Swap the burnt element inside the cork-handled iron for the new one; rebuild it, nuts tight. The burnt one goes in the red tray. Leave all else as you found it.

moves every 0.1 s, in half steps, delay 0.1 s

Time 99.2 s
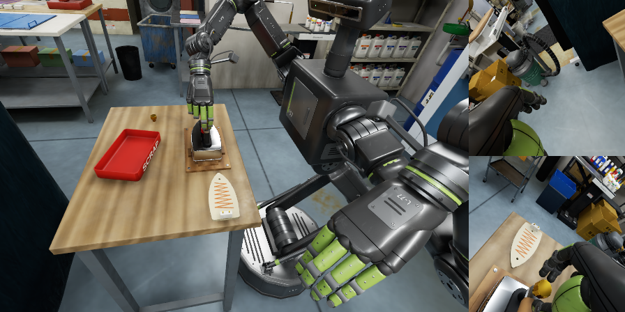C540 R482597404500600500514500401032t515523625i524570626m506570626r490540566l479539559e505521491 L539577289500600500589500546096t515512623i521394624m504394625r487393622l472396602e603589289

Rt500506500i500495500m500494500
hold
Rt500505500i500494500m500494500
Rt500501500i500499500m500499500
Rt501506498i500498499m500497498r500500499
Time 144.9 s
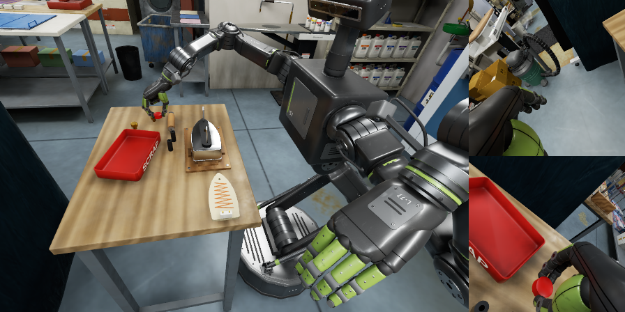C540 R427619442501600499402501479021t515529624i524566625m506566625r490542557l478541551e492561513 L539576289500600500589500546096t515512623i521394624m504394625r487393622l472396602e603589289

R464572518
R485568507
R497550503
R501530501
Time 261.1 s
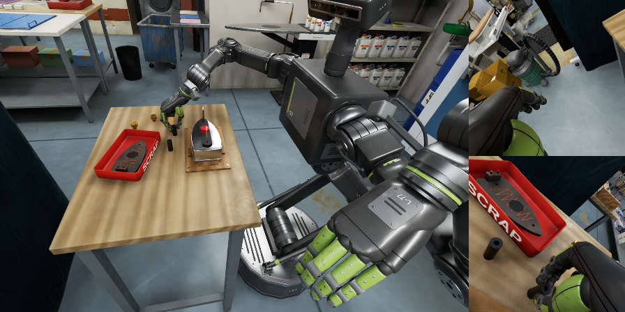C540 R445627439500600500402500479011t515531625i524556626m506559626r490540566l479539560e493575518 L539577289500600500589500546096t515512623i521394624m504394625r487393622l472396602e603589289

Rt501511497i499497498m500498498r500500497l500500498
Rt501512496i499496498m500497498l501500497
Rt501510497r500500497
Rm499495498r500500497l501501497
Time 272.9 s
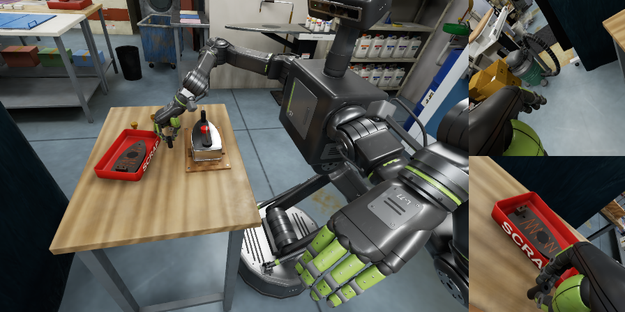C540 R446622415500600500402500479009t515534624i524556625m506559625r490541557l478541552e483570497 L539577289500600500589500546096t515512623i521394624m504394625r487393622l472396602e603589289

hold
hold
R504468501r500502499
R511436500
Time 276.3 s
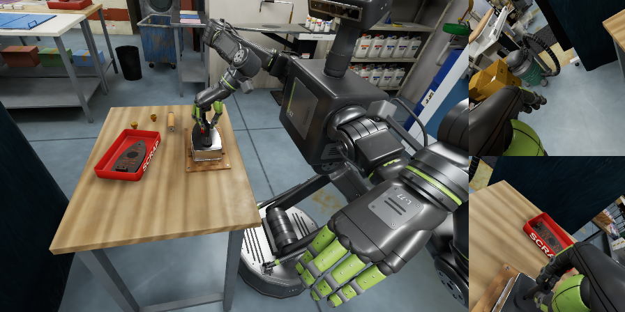C540 R482603404494600500402494479009t516534624i524556625m506558625r490543556l478542551e483554483 L539577289500600500589500546096t515512623i521394624m504394625r487393622l472396602e603589289

R501522501
R501516501t501512496
R501514501
hold
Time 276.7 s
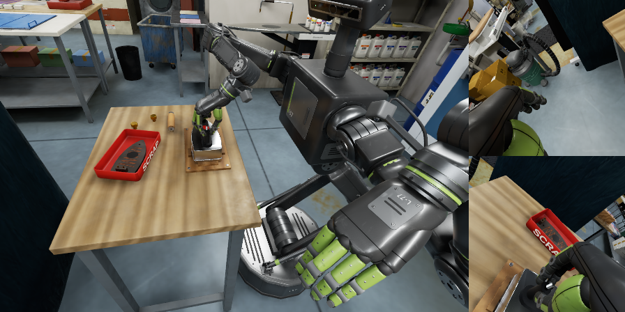C540 R482607404494600500402494479009t515534624i524556625m506558625r490543556l478542551e482556482 L539577289500600500589500546096t515512623i521394624m504394625r487393622l472396602e603589289

hold
R500502503t501509498i499494498m500496498
Rt500503499i500498499m500498499
Rt500499500i500501500m500501500
Rt500497500i500503500m500503500
Rt500495500i500505500m500505500
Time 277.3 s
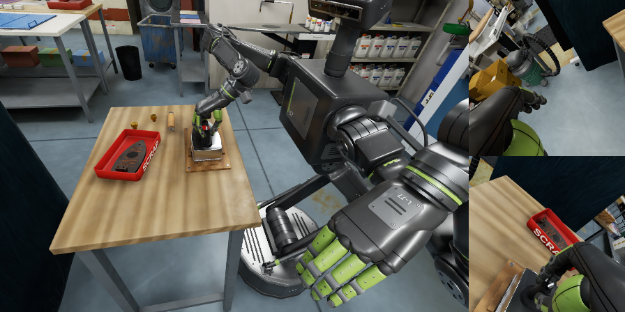C540 R482608404494600500402494479012t515532624i524558625m506560625r490543556l478542551e482556482 L539577289500600500589500546096t515512623i521394624m504394625r487393622l472396602e603589289

Rt500489500i501515500m500511500r500498504l501498504
Rt500493500i499512500r500499503l500499503
Ri499507500m501505501r500498506l500498505
Rr500499504l500500503
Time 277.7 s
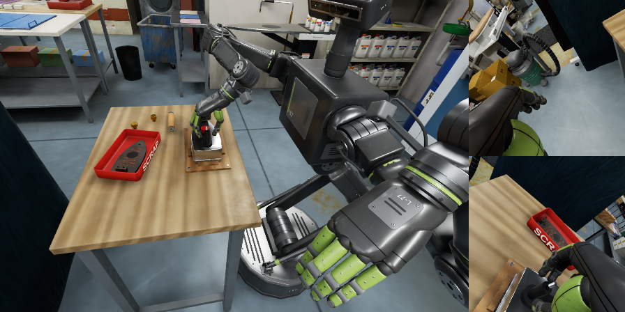C540 R482608404494600500402494479032t515523624i524571625m506570625r490542560l478540555e482556482 L539577289500600500589500546096t515512623i521394624m504394625r487393622l472396602e603589289

Rr500500504l500500503
Rt500500501r500500502l501500502
Rr500500502
Rr500500502l501500501
Rr500500502l500500501
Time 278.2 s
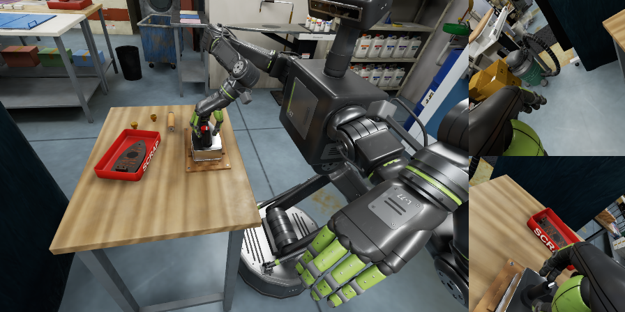C540 R482608404494600500402494479032t515523625i524571625m507570626r490541565l479540559e482556482 L539577289500600500589500546096t515512623i521394624m504394625r487393622l472396602e603589289

Rr500499501
R501494501r500499501l500499501
R501470501
R500442503
R493420510
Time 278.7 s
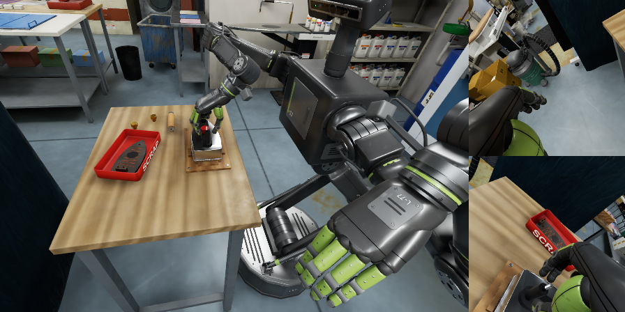C540 R482602404494600500402494479032t515523625i524571625m507570626r490540566l478539560e483553483 L539577289500600500589500546096t515512623i521394624m504394625r487393622l472396602e603589289

R485416521
R465454547
R446500570500500497500
R439530580
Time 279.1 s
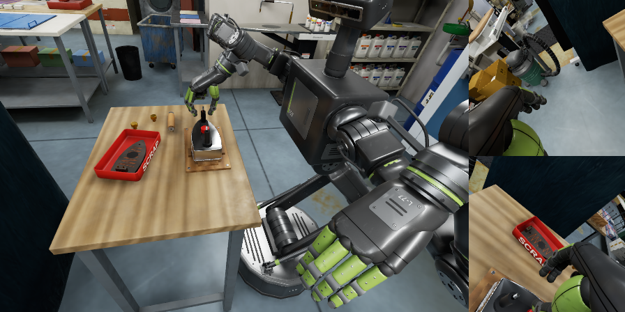C540 R475592413495600500402495479032t515523625i524571625m507570626r490540566l478539560e486552495 L539577288500600500589500546096t515512623i521394624m504394625r487393622l472396602e603589289

R439542580500500497500
R442546577e525540577
R440544576
R440544576501500499500
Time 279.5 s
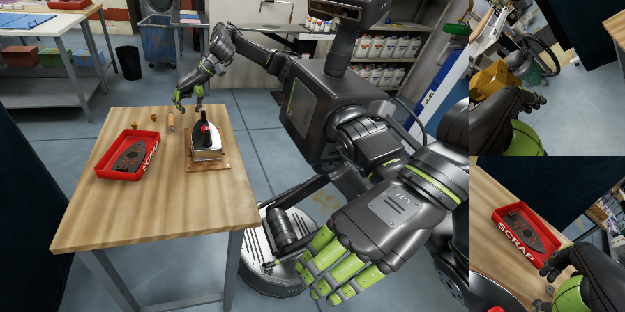C540 R461601429496600500402496479032t515523625i524571625m507570626r490540566l478539560e492561512 L539577289500600500589500546096t515512623i521394624m504394625r487393622l472396602e603589289

R441544579500502497500
R441544579
R441544579499500499500
R440544576
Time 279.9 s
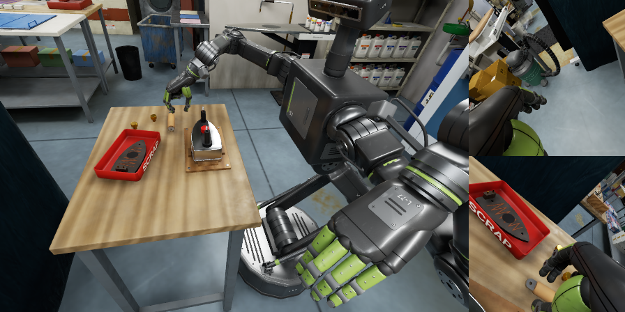C540 R448611446498600500402498479032t515523625i524571625m507570626r490540566l478539560e499569524 L539577289500600500589500546096t515512623i521394624m504394625r487393622l472396602e603589289

R440544576501500499500
R449542567
R461536552
R479520530
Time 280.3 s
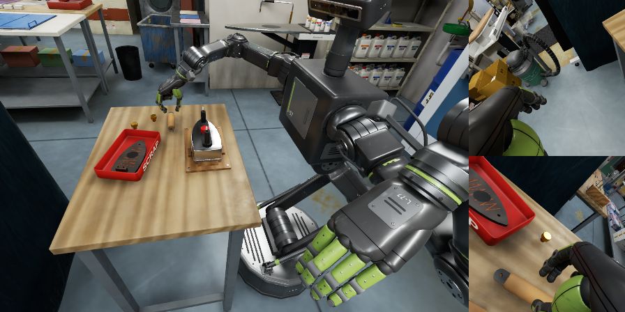C540 R437620460500600500402500479032t515523625i524571625m507570626r490540566l478539560e504574530 L539576289500600500589500546096t515512623i521394624m504394625r487393622l472396602e603589289

R493506510
R500498500500500500500
hold
hold
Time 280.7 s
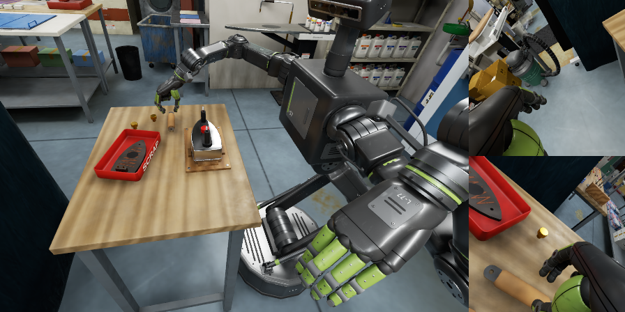C540 R436621461500600500402500479032t515523625i524571625m507570626r490540566l478539560e504574530 L539576289500600500589500546096t515512623i521394624m504394625r487393622l472396602e603589289

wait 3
R500498500
hold
hold
R501512501t500495500i500505500m500506500
R503524503t500493500i500507500m500507500
R503530503
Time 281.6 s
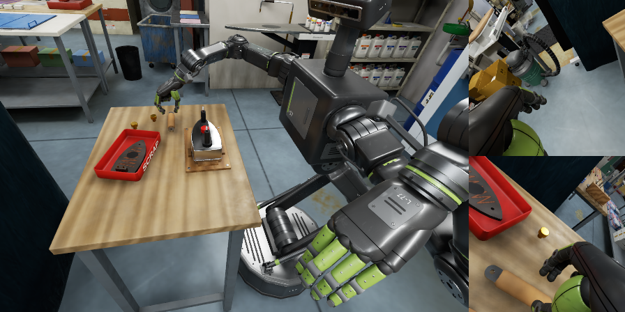C540 R436624461500600500402500479041t515519625i524575625m507575626r490540566l478539560e504575530 L539577289500600500589500546096t515512623i521394624m504394625r487393622l472396602e603589289

R503528503e503504503
R500528503e500502500
R500524503
R501522501
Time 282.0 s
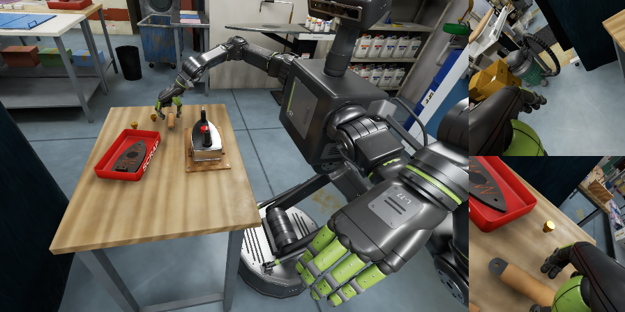C540 R436630461500600500402500479046t515516625i524578625m507577626r490540566l478539560e504576530 L539576289500600500589500546096t515512623i521394624m504394625r487393622l472396602e603589289

R501518501
R500510500
hold
hold
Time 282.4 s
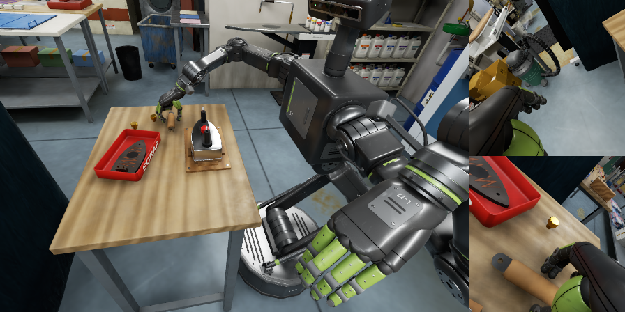C540 R436633461500600500402500479046t515516625i524578625m507577626r490540566l478539560e504577530 L539577289500600500589500546096t515512623i521394624m504394625r487393622l472396602e603589289

hold
Rt500514500i500488500m500487500
hold
Rt500513500i500487500m500488500
Rt501507498i499498499m500497498
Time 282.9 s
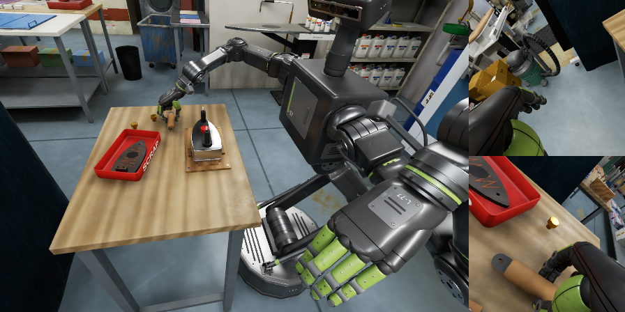C540 R436633461500600500402500479026t515526625i524567626m507567627r490540566l478539560e504577530 L539576289500600500589500546096t515512623i521394624m504394625r487393622l472396602e603589289

Rt502520493i499494497m499492495r500500497l501501498
Rt504532487i498488495m499486493
Rt503532486i498485495m499484493r500500497l501501497
Rt503531487i498483495m499482493r500500497
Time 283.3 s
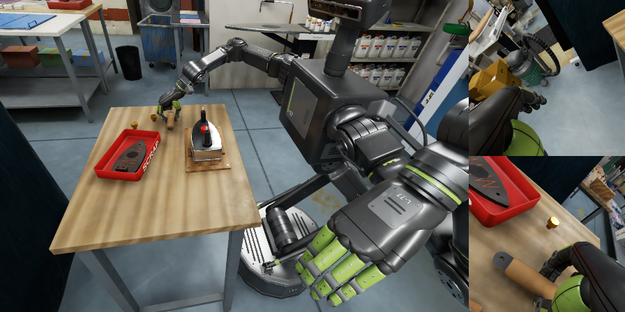C540 R436633461500600500402500479024t515529624i523568625m507567625r490540563l479540557e504577530 L539576289500600500589500546096t515512623i521394624m504394625r487393622l472396602e603589289

Rr500500497l500500498
Rr500500497l500500498
Rm499483493r500500497l500500498
R501494501
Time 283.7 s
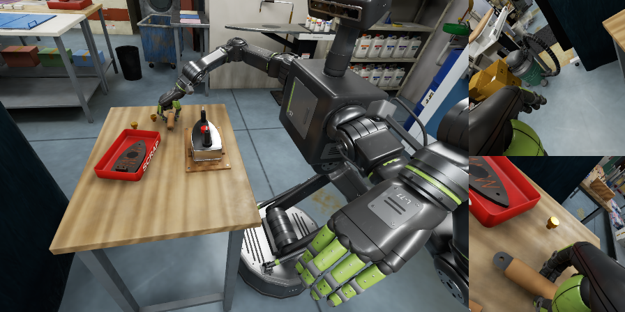C540 R436633461500600500402500479024t515529624i524567625m506567625r490540560l479540554e504577530 L539576289500600500589500546096t515512623i521394624m504394625r487393622l472396602e603589289

R501488501r500501497l500501498
R500480500
R500472500
R501474501t502531487r500501499l500501498
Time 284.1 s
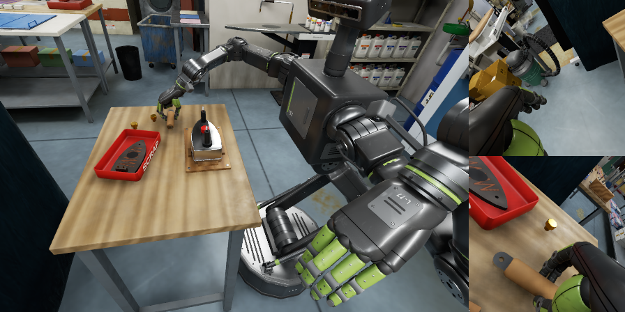C540 R436629461499600500402500479024t515529624i524567625m506567625r490541557l478541552e504576530 L539576289500600500589500546096t515512623i521394624m504394625r487393622l472396602e603589289

hold
hold
Rr499501499
hold
R500484500
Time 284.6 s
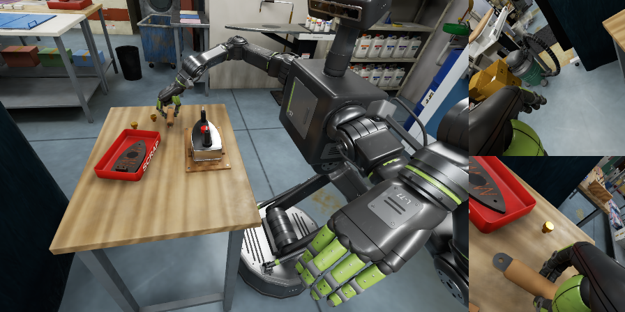C540 R436628461500600500402500479024t515529624i524567625m506567625r490542556l478542551e504576530 L539576289500600500589500546096t515512623i521394624m504394625r487393622l472396602e603589289

R501456499
R514434488499500499500
R531426474499500496500
R546428458500500494500
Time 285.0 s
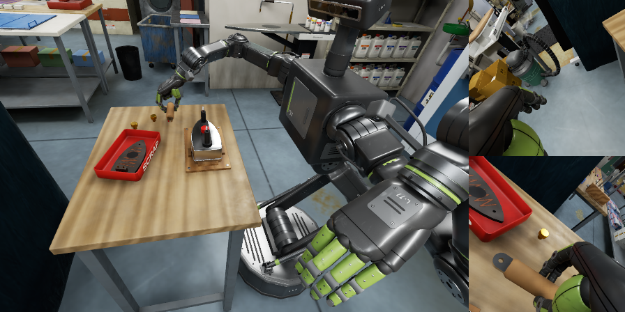C540 R440616458501600500402501479024t515528624i524567625m506567625r490542556l478542551e504572530 L539576289500600500589500546096t515512623i521394624m504394625r487393622l472396602e603589289

R556438448503500494500
R561446442501500493500e477464469
R561450440501500493500e475460465
R563450441501500493500
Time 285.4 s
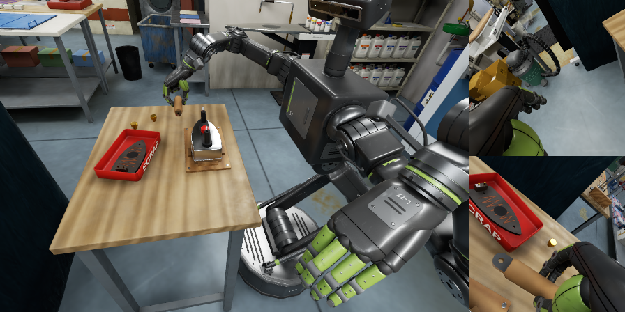C540 R452604446505600501402505479024t515528624i524567625m506567625r490542556l478542551e499565524 L539577289500600500589500546096t515512623i521394624m504394625r487393622l472396602e603589289

R563450441501500493500
R561452442503500491500
R564452442501498490500
R563460441500498492500
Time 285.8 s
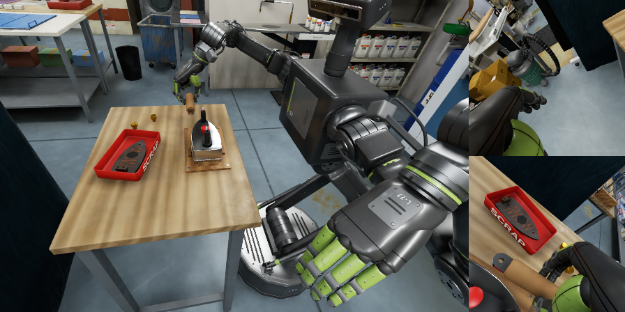C540 R467593433511599503403511479024t515528624i524567625m506567625r490542556l478542551e494557513 L539577289500600500589500546096t515512623i521394624m504394625r487393622l472396602e603589289

R564476440501500493500
R553504451501500493500
R528534477
R508542494e494510497
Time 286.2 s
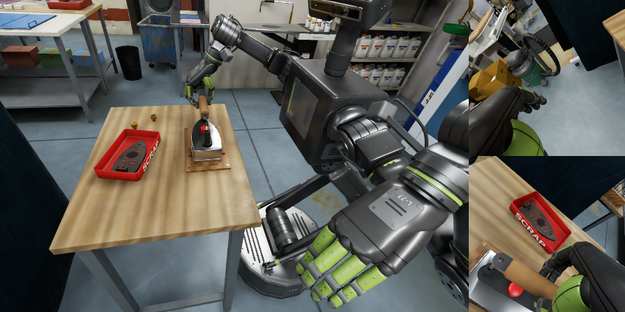C540 R478594423515599504403515479024t515529624i524567625m506567625r490542556l478542551e489553504 L539577288500600500589500546096t515512623i521394624m504394625r487393622l472396602e603589289

hold
R500502503
hold
hold
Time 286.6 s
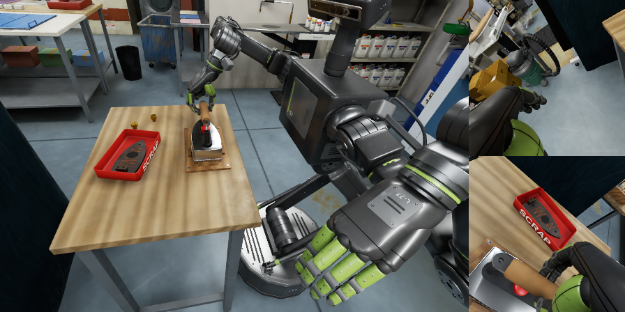C540 R478597423515599503403516479024t515529624i524567625m506567625r490542556l478542551e489553504 L539576289500600500589500546096t515512623i521394624m504394625r487393622l472396602e603589289

R500504503
R500510503
R500512503
R500510503
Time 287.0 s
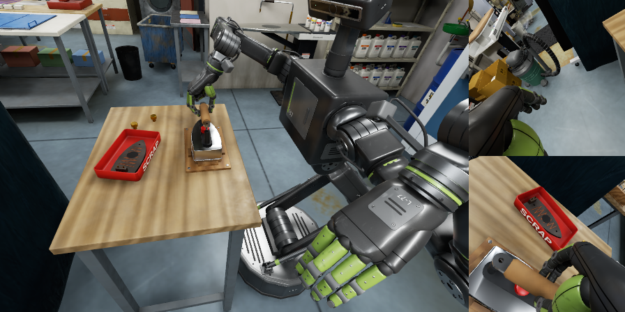C540 R478599423515599503403516479024t515529624i524567625m506567625r490542556l478542551e489554504 L539577289500600500589500546096t515512623i521394624m504394625r487393622l472396602e603589289

R500508503
R500508503
R500506503
hold
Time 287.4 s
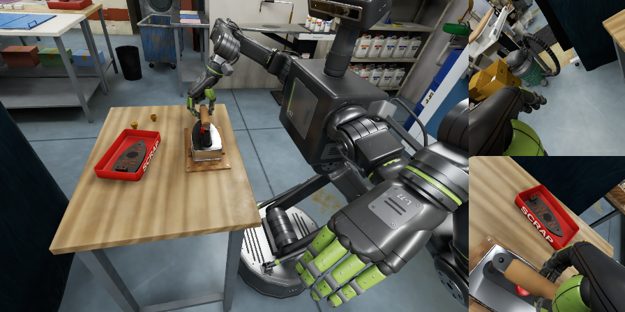C540 R478601423515599503403516479024t515529624i524567625m506567625r490542556l478542551e489556504 L539577289500600500589500546096t515512623i521394624m504394625r487393622l472396602e603589289

hold
hold
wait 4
R500504503
R500510503
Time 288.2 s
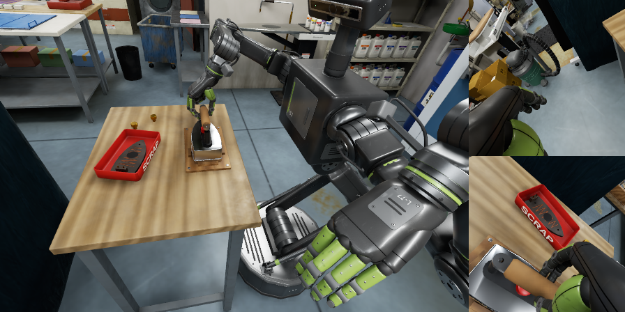C540 R478602423515599503403515479024t515529624i524567625m506567625r490542556l478542551e489556504 L539577289500600500589500546096t515512623i521394624m504394625r487393622l472396602e603589289

R500514503
R500512503
R500508503t502531488r500501500
hold
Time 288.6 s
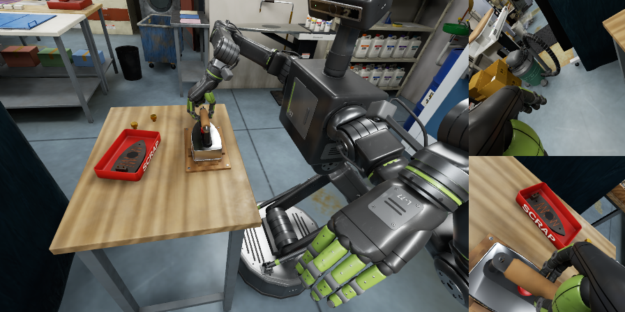C540 R477604423515599503403515479024t515528624i524567625m506567625r490542556l478542551e488557504 L539577289500600500589500546096t515512623i521394624m504394625r487393622l472396602e603589289

R500500503500502500500
hold
hold
R500502503t501524492i499488497m500487495
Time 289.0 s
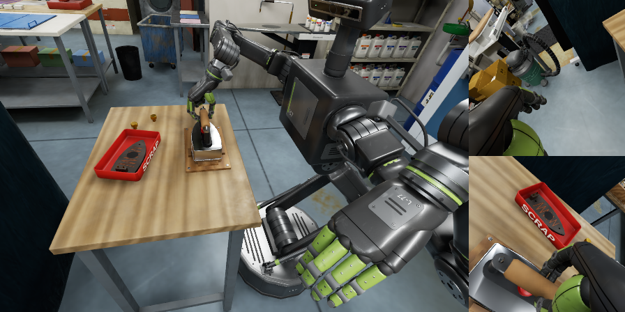C540 R477604423515599503403515480024t514528624i524567625m506567625r490543556l478542551e488557504 L539577288500600500589500546096t515512623i521394624m504394625r487393622l472396602e603589289

Rt500508498i500496499m500495499
Rt500499500i500501500m500501500
Rt500497500i500504500m499503500
Rt500496500i500505500m500505500
